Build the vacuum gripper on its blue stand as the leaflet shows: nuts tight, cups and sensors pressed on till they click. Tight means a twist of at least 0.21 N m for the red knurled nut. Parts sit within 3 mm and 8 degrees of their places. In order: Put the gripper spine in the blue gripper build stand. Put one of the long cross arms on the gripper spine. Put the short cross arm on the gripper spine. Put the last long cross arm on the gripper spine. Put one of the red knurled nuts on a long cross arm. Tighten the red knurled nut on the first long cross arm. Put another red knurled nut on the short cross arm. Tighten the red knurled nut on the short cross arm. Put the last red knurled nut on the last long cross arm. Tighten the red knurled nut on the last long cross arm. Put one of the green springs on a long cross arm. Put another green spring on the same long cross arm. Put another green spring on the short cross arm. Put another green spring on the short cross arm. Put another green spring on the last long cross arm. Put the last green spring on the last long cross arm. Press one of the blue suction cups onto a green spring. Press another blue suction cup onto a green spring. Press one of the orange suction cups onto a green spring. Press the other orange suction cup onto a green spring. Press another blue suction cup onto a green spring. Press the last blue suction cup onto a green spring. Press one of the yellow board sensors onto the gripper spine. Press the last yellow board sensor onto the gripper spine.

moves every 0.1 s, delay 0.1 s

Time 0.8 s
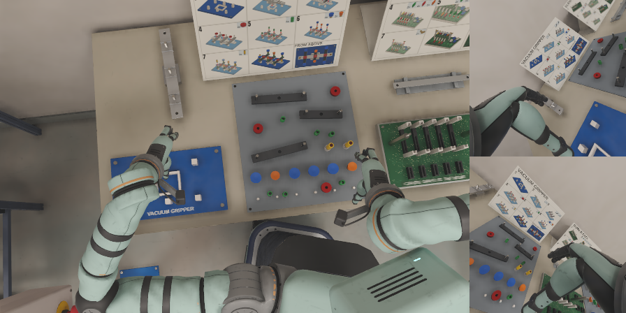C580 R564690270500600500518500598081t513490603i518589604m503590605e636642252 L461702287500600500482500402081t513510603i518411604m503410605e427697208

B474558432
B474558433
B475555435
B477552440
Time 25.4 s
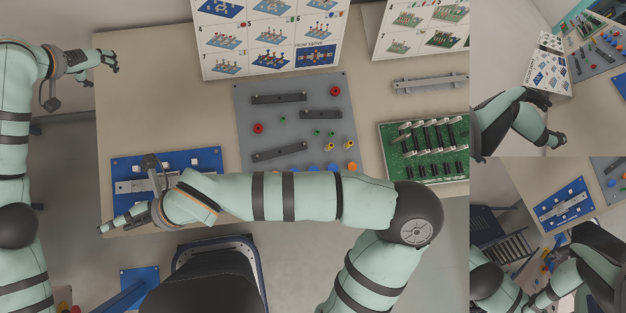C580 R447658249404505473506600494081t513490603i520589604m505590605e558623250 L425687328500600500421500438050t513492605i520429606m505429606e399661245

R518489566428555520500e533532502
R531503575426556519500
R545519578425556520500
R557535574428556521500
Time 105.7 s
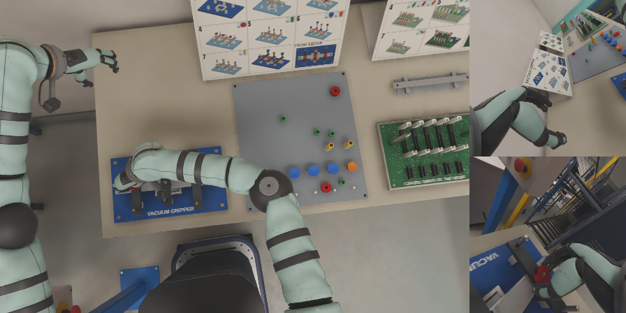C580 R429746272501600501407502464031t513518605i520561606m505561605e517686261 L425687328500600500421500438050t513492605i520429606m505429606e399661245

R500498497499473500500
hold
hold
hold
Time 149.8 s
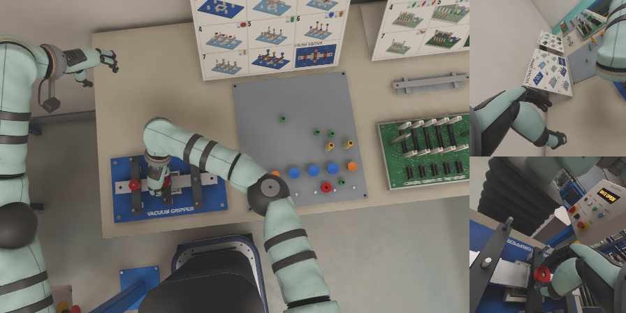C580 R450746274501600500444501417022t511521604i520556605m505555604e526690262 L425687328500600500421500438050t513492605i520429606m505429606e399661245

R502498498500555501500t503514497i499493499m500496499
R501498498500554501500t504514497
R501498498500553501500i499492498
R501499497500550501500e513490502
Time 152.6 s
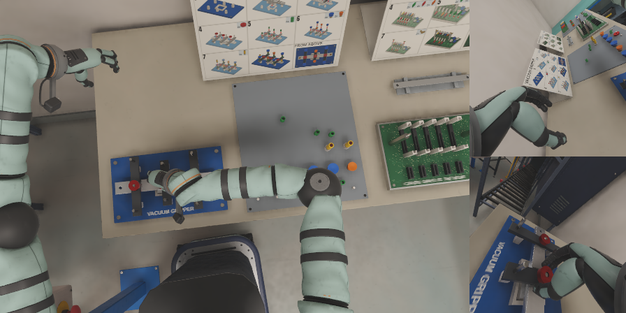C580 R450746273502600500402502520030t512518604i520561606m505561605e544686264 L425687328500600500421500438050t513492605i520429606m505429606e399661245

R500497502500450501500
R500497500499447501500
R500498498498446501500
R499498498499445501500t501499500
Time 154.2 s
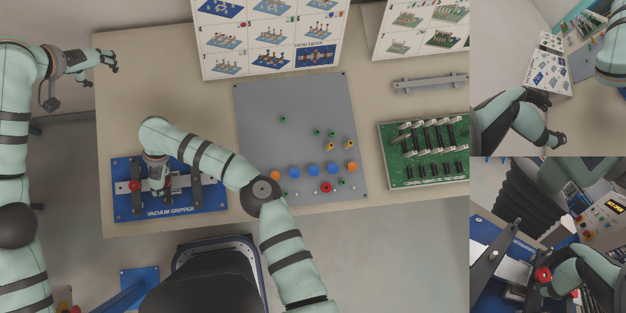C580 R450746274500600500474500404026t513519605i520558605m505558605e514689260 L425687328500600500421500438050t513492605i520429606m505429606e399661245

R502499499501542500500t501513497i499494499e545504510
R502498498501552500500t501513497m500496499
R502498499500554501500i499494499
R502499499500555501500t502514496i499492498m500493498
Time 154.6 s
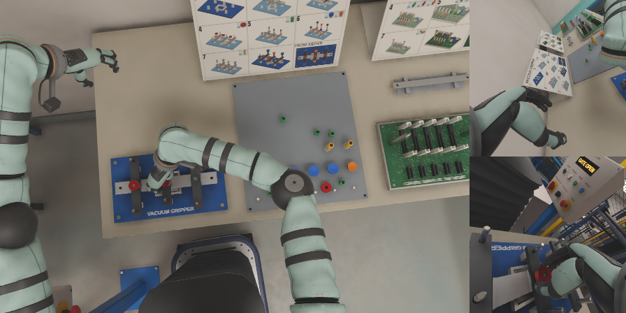C580 R450746274502600501421502439023t512522604i520557605m505557605e530689263 L425687328500600500421500438050t513492605i520429606m505429606e399661245

R501499499500554500500
R501499499500551501500
R501499498500548501500e509499500
R501499498500549501500
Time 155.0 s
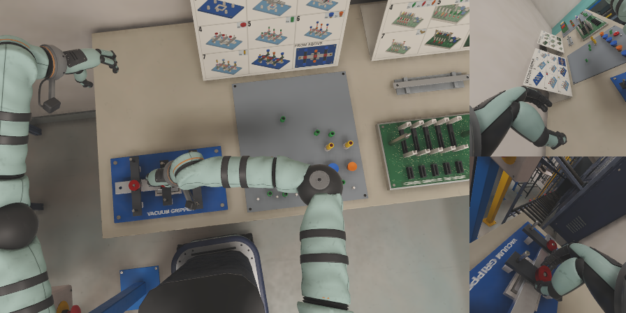C580 R450746274502600499403502523022t511522604i520556605m506557605e544684265 L425687328500600500421500438050t513492605i520429606m505429606e399661245

R501499499501552501500
R501498499502554500500t504513497
R500498499501555500500
R500498499501555500500
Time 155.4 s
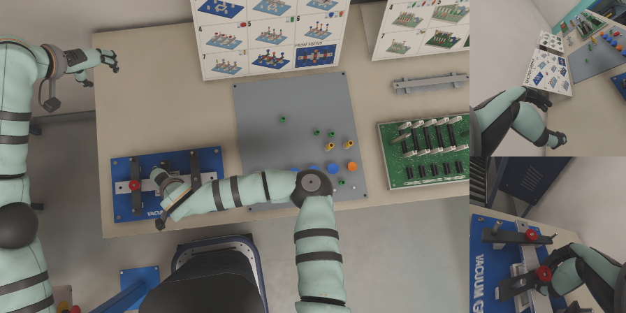C580 R450746274500600499450501586022t513522604i520557605m506557605e536692263 L425687328500600500421500438050t513492605i520429606m505429606e399661245

R501498499501555499500
R500498499502542499500
R500498499502520499500
hold
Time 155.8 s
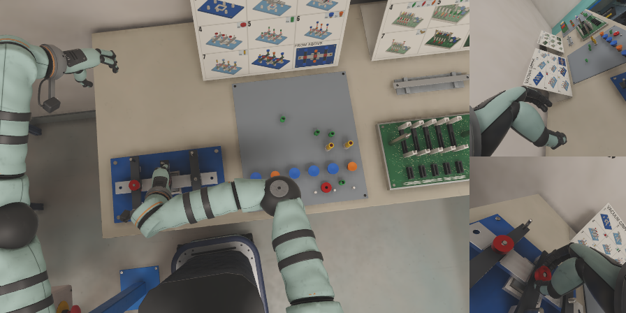C580 R450746274500600499507501600022t513522604i520556605m506557605e523695260 L425687328500600500421500438050t513492605i520429606m505429606e399661245

hold
Rt501509498i499494499m499496499
Rt500504499i499497499m500498499
R501498499500499500500t500501500i500499500m501500500
R501498499500497500500t500499500i500501500m500501500
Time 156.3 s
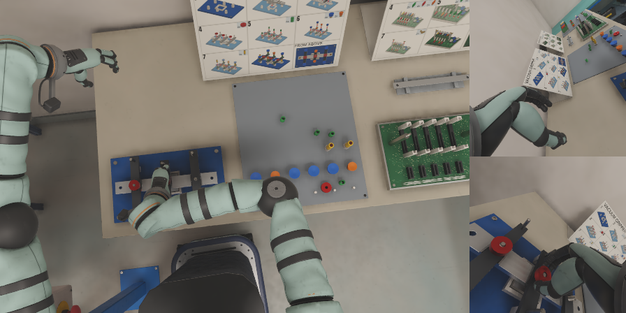C580 R450746274500600500507500600023t513521604i520557605m505557605e523695260 L425687328500600500421500438050t513492605i520429606m505429606e399661245

R501498499500496500500t500499500i500502500m500502500
R501499499500485500500t500498500i500502500m500502500
R501499499500464500500t500498500i500503500m500503500
R502499499500450500500i500502500m500501500e540492507
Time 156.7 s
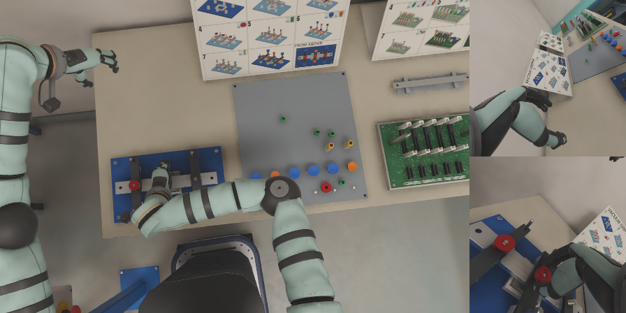C580 R450746274501600499487501599028t513519605i520559605m506560605e529695261 L425687328500600500421500438050t513492605i520429606m505429606e399661245

R502499499500446501500
R502498499499445501500m500501500
R502498499499445500500
R501498499499446501500i500501500
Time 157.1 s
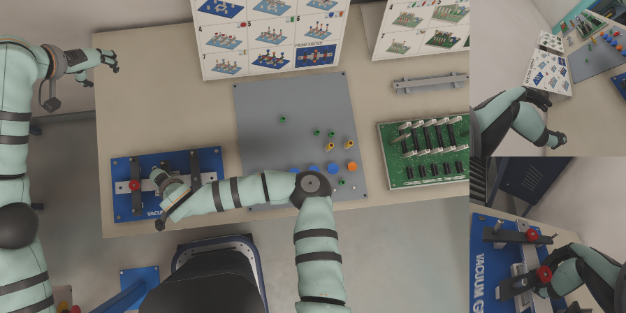C580 R451746274502600500418502558030t513518605i520561605m506561605e543688264 L426687328500600500421500438050t513492605i520429606m505429606e399661245

R500498500499450501500
R500497501499452501500m500499500
R500497501499450501500
R499498499499447501500
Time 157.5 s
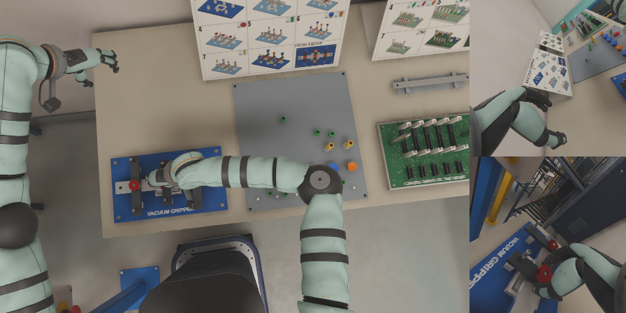C580 R451746274502600501400502494031t513518605i520561605m506562605e543684265 L425687328500600500421500438050t513492605i520429606m505429606e399661245

R499498498498445501500
R499498497498445500500
R499498498499446500500
R500498498500452500500
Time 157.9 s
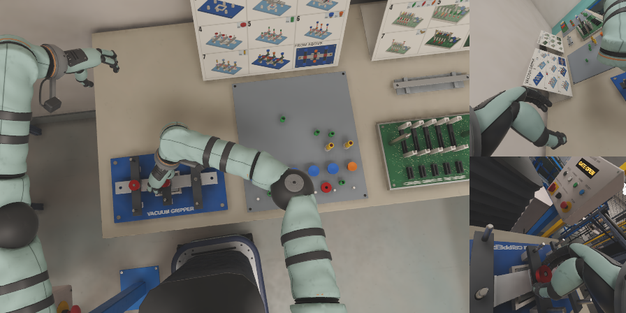C580 R451746274500600500437500422031t513518605i520562605m506561605e527689263 L425687328500600500421500438050t513492605i520429606m505429606e399661245

R501497497500473500500
R501497498501492499500
hold
hold
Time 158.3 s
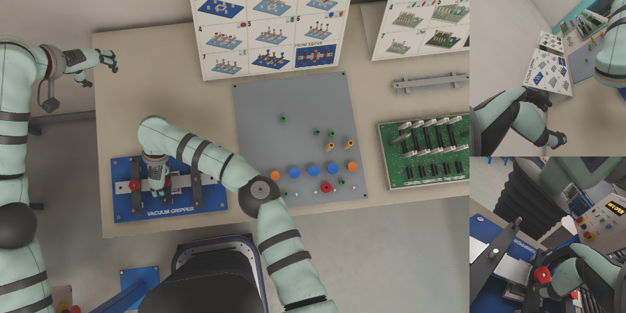C580 R450746274500600500477500403031t513518605i520562605m506561605e513688260 L425687328500600500421500438050t513492605i520429606m505429606e399661245

R501499498500500500500
R501499498t500501500i500498500m500499500
R501499498500501500500t500505500i500495500m500495500
R500498498500502500500i500495500
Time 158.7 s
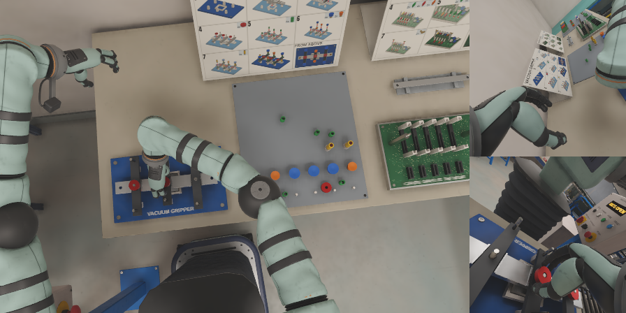C580 R450746274500600500477500403031t513518605i520561605m506561605e513688260 L425687328500600500421500438050t513492605i520429606m505429606e399661245

R500498499500503500500t500501500i500499500m499500500
R501498499500504500500t500506498i499499499m500499499
R501499498500519500500t500511497i499496498m500496498
R501499498500540500500t501515496i499493498m500494498e544503510
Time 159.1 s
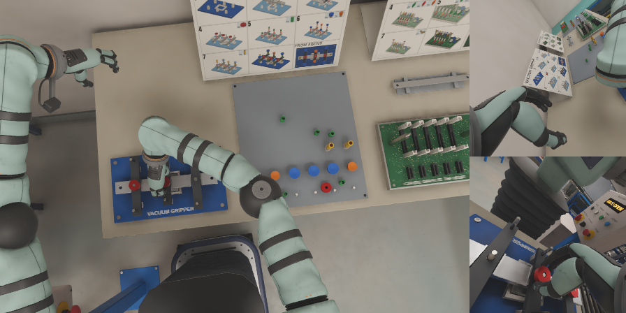C580 R450746274500600500473500404025t513520605i520558605m505558605e514688260 L425687328500600500421500438050t513492605i520429606m505429606e399661245

R502498499500552501500
R502498498500554501500t503515496
R502498498501554500500i499494499
R501498498501553500500t505514497m500496499
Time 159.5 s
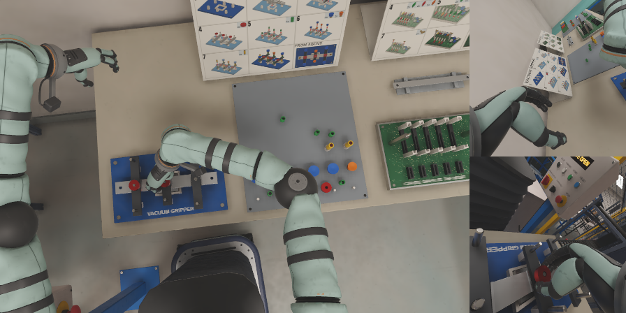C580 R450746274501600500417501445021t511522604i520557605m505556604e534689264 L425687328500600500421500438050t513492605i520429606m505429606e399661245

R501498498500550501500t505513497i499493499
R500499496499546502500e511498500
R500499496500546501500e506526493
R500499497501550500500e496532492
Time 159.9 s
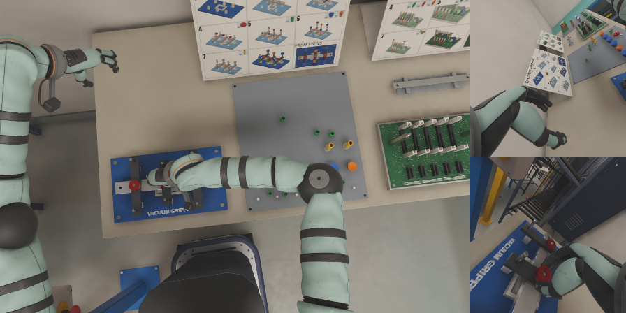C580 R450746274501600499402501518021t510523604i520557605m505556604e543682265 L425687328500600500421500438050t513492605i520429606m505429606e399661245

R500498498501554501500t506512497
R499498498501555501500t506511497
R499498498501555500500t505510497
R499498498501555499500i499493498
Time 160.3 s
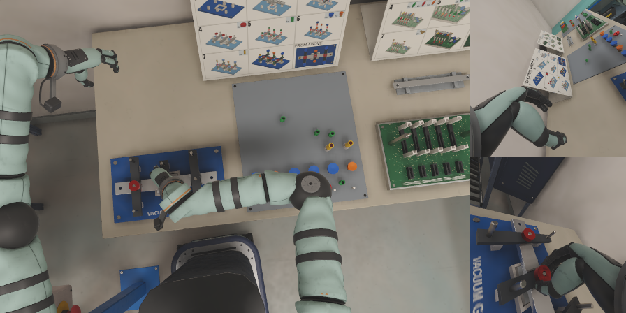C580 R451746274500600498445501583021t512523604i520557605m505556605e538694262 L426687328500600500421500438050t513492605i520429606m505429606e399661245

R498498499502548499500e458507492
R498498499502526499500t504512497
R499497499501508499500t504514496
Rt505514496i499493498
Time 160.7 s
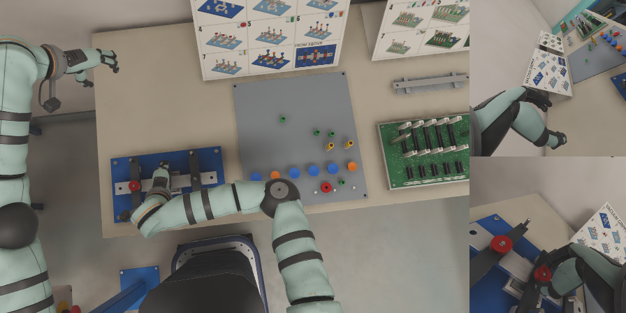C580 R450746274500600500506500600022t512522604i520557605m505556604e524697259 L425687328500600500421500438050t513492605i520429606m505429606e399662245

hold
Rt503509498i499495499m500497499
R499498499500499500500t501502500i500499500m500499500
R499498499500498500500t500499500i500501500m500501500
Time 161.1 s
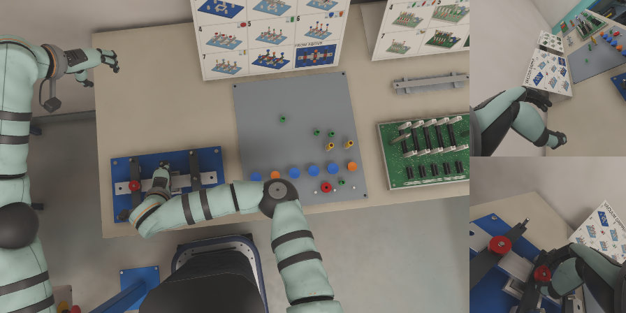C580 R450746274500600500507500600022t512522604i520557605m505556605e523697259 L425687328500600500421500438050t513492605i520429606m505429606e399661245

R500498499501497500500t500499500i500501500m500502500
R500498499501489500500t500498500i500502500m500502500
R500499499500470500500t501498500i500503500m500503500
R501499499499453500500
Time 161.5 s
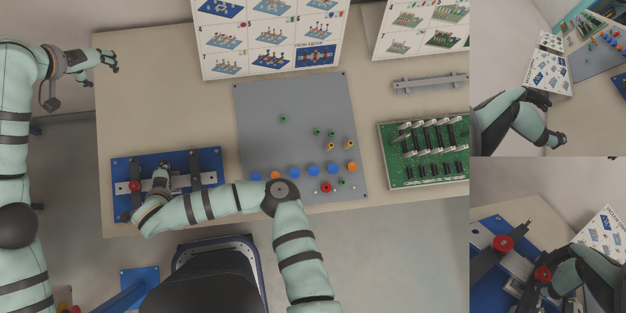C580 R450746274500600500498500600026t511520604i520559605m505558605e525697260 L425687328500600500421500438050t513492605i520429606m505429606e399661245

R501498499500447500500i500501500e539486507
R502498499500445500500t500499500
R502499499499445500500t500499500m500501500
R501499500499446501500
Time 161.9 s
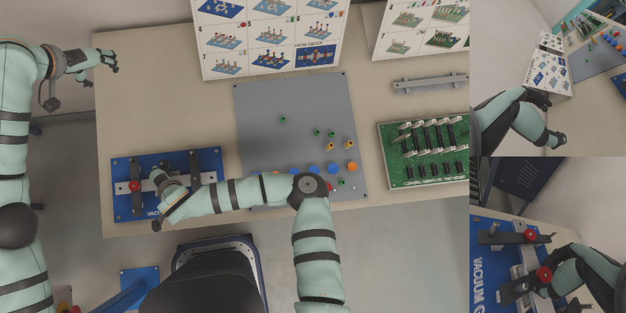C580 R450746274502600500429501570029t512519604i520561605m505560605e540692263 L425687328500600500421500438050t513492605i520429606m505429606e399661245

R501498501499448501500
R500497501499450501500
R499497501499449501500
R499497500499447501500
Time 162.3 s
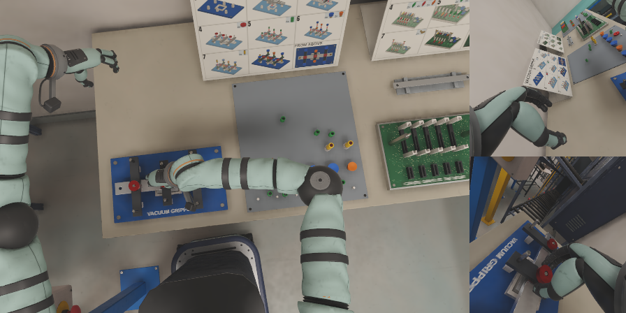C580 R451746274502600501400502498030t512518604i520561605m505561605e543685264 L425687328500600500421500438050t513492605i520429606m505429606e399661245

R500497498498446501500
R500498498499445500500
R500498498499445500500
R500498498499449500500
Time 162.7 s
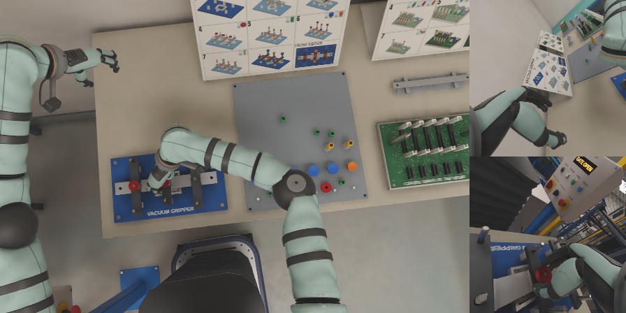C580 R450746274500600500442500418030t512518604i520561605m505561605e522689262 L425687328500600500421500438050t513492605i520429606m505429606e399661245

R500498497500469500500
R500497497501489499500
hold
hold
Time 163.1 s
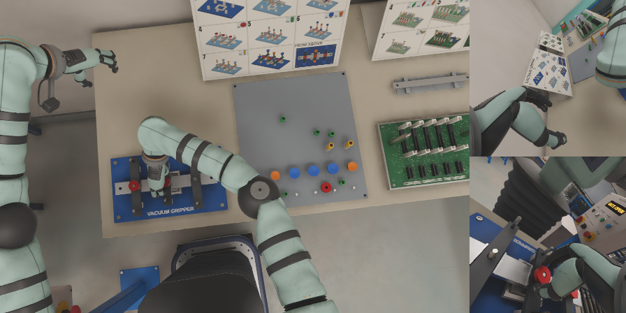C580 R450746274500600500477500403030t512518604i520561605m505561605e512688259 L425687328500600500421500438050t513492605i520429606m505429606e399661245

R502499499
hold
Rt501505500i500495500m500496500
R502498499500502500500
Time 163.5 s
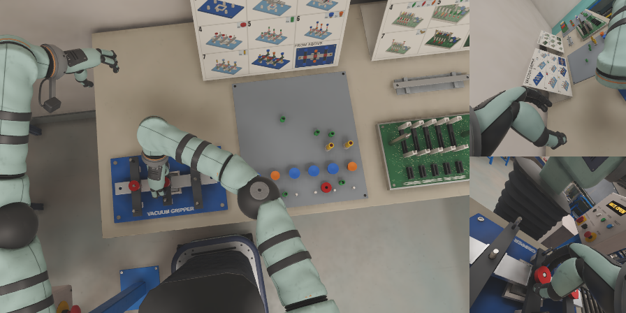C580 R450746274500600500477500403031t512518604i520561605m505561605e512688259 L425687328500600500421500438050t513492605i520429606m505429606e399661245

R502498499500503500500t500502500i500495500m500496500
R502499499500504500500t501502500i500499500m500501500
R502499499500516500500t501507498i499497499m500499499
R501499499500536500500t502512497i499495498m500496498
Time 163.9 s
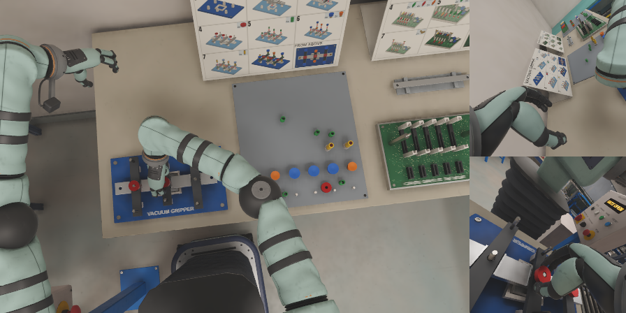C580 R450746274500600500470500405025t512520605i520557606m505558605e516689260 L425687328500600500421500438050t513492605i520429606m505429606e399661245

R501499499500549500500t502514496i499494498m500495498e551503510
R502498499500554501500m500496499
R502498499501555501500t502514496i499493498m500496499
R501498499501555500500t503513497i499492498m500495499
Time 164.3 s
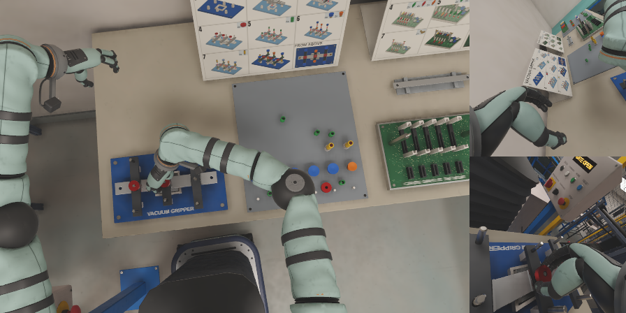C580 R450746274501600500419501441022t511522604i520557605m505557604e533689264 L425687328500600500421500438050t513492605i520429606m505429606e399662245

R501498498500553501500
R501498497500548502500e511492501
R500499497500546501500e505514496
R500499498500549501500
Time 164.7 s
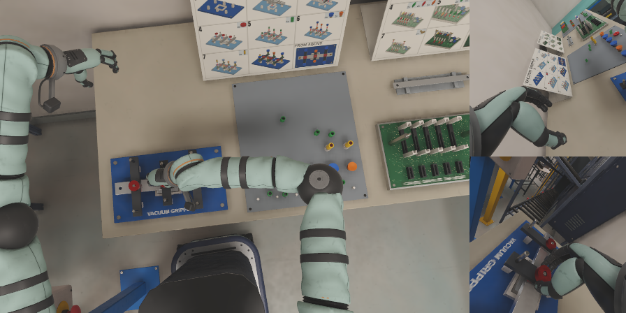C580 R450746274501600500401501517022t511522604i520557605m505557605e543682265 L425687328500600500421500438050t513492605i520429606m505429606e399661245

R500498498501553501500
R500498499501555500500
R499498499501555500500
R499498499502555500500
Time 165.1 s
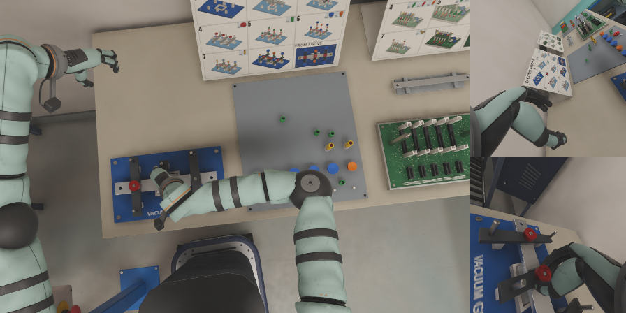C580 R451746274500600498443502582022t512522604i521557605m505557605e538691263 L425687328500600500421500438050t513492605i520429606m505429606e399661245

R500498499502550499500e458507492
R500497499501529499500
hold
hold
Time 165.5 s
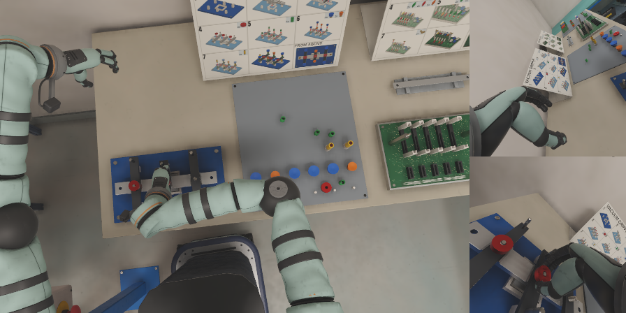C580 R450746274500600499506501600022t512522604i520557605m505556605e523695260 L425687328500600500421500438050t513492605i520429606m505429606e399661245

hold
R500498500t503510498i499495499m500497499
R500498500501499500500t501503500i500498500m500499500
R500498500501497500500t500499500i500501500m500501500
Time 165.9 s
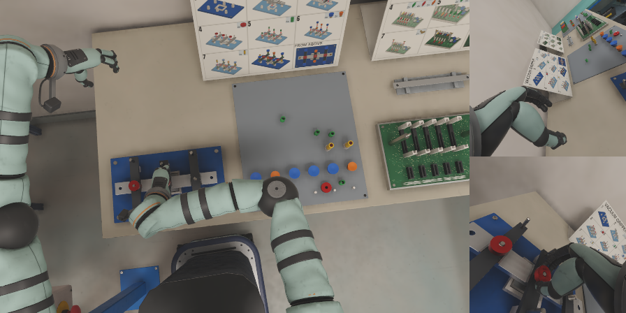C580 R450746274500600500507500600023t512521604i520557605m505556605e523695260 L425687328500600500421500438050t513492605i520429606m505429606e399661245

R500498500500492500500i500502500m500502500
R501499499499474500500t500499500i500502500m500502500
R501499499499456500500t500499500i500503500m500503500
R502498499500447501500i500502500e540489507
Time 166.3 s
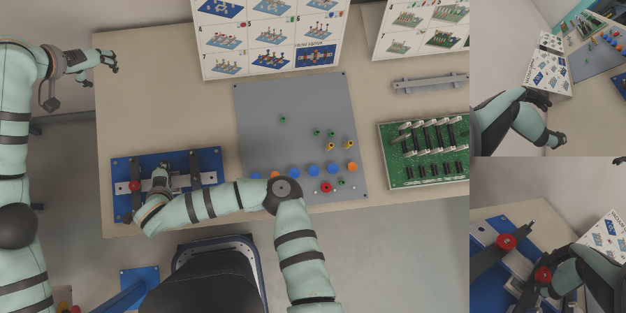C580 R450746274501600499478501597027t511519605i520559605m505559605e531694262 L425687328500600500421500438050t513492605i520429606m505429606e399661245

R502498499500445501500
R502499499499445500500
R501499498499445500500t500499500
R500498499499449501500t501499500
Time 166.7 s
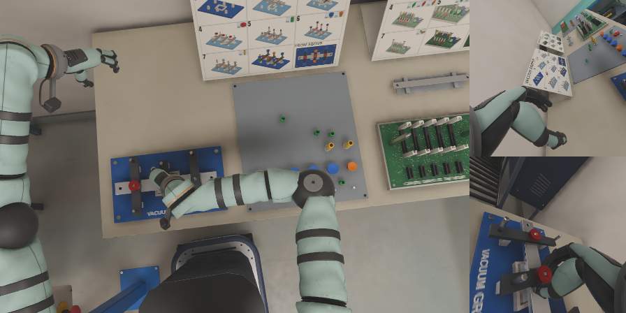C580 R450746274502600500418502557029t511519605i520560605m505560605e542689264 L426687328500600500421500438050t513492605i520429606m505429606e399661245

R500498501499452502500
R500497501499451501500
R500497500499448501500
R500498498498446501500
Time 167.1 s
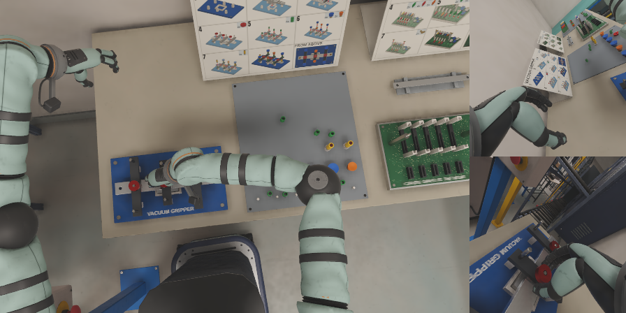C580 R450746274502600501401502484030t512518605i520561605m505561605e541684265 L425687328500600500421500438050t513492605i520429606m505429606e399661245

R500498497498445501500
R500498498499445500500m500501500
R499498498500446500500
R500498498500462500500
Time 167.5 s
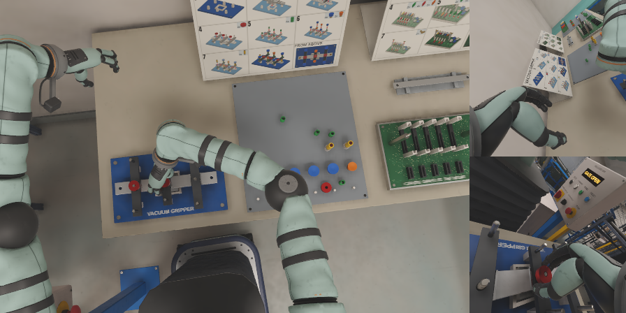C580 R450746275499600500455499411031t512518605i520561605m505561605e517689261 L425687328500600500421500438050t513492605i520429606m505429606e399661245

R501498498501485499500
R502498498
hold
R502499499500500499500
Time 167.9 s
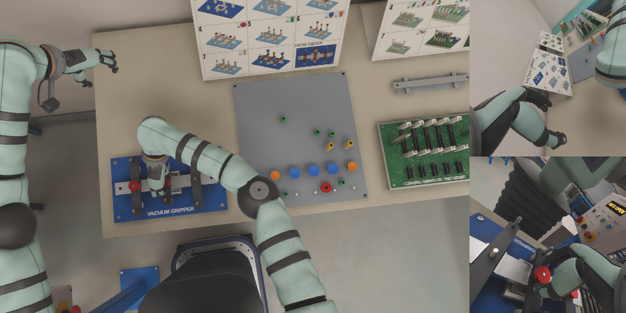C580 R450746274500600500477500403031t512518605i520561605m505562605e513688259 L425687328500600500421500438050t513492605i520429606m505429606e399661245

hold
Rt500504500i500496500m500497500
R500498498500501500500t500505500i500495500m500496500
R501498498500502500500m500496500
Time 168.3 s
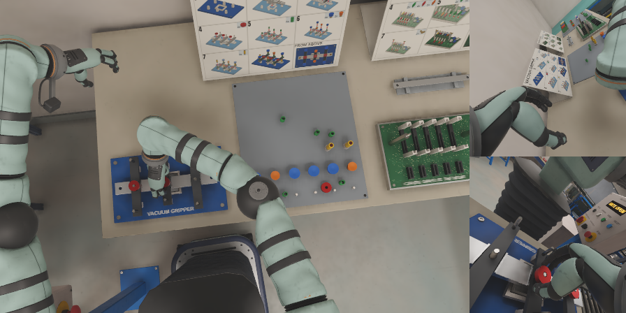C580 R450746274500600500477500403027t512519605i520559605m505560605e512688259 L425687328500600500421500438050t513492605i520429606m505429606e399661245

R501499498501504500500t500501500i499500500m500501500
R501499498501511500500t501507498i499497499m500499499
R501499499500530500500t501513497i499495499m500496499e532502509
R501499499500547500500t502516495i499493498m500494498
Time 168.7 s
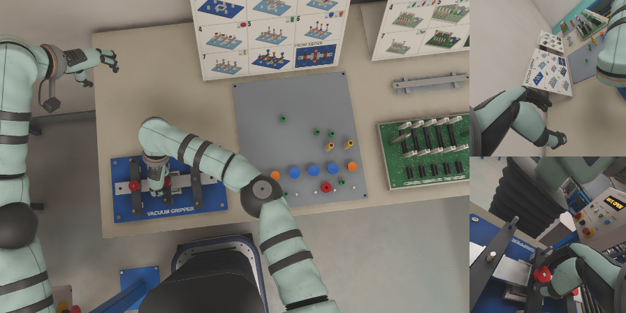C580 R450746274501600501462501408025t512520604i520557605m505558604e520688262 L425687328500600500421500438050t513492605i520429606m505429606e399661245

R502498499500553501500t502515496
R502498499500554501500t502515496i499492498m500495499
R501498499501553501500
R501498499501552501500t503514496
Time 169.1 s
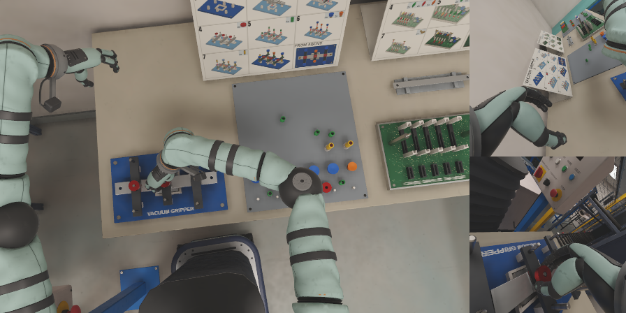C580 R450746274502600500411502454022t511522604i521557605m505558604e536688264 L426687328500600500421500438050t513492605i520429606m505429606e399662245

R501499498500548501500m500494498e512483503
R500499497500545501500e508512496
R500498497500548500500e501530493
R500498498501552501500
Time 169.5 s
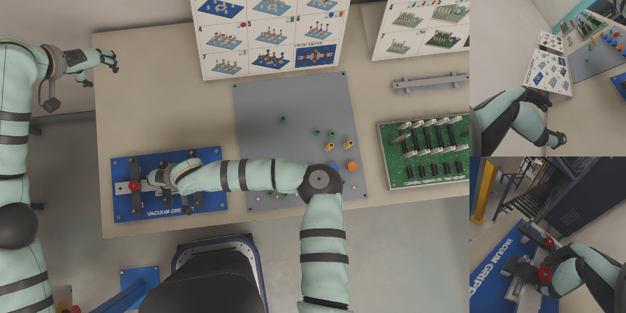C580 R450746274502600500404502527022t511522604i521557605m505558605e544684265 L425687328500600500421500438050t513492605i520429606m505429606e399661245

R500498499502554501500
R499498499502555500500
R499498499501555499500
R499498499501554499500t504514497e456509491
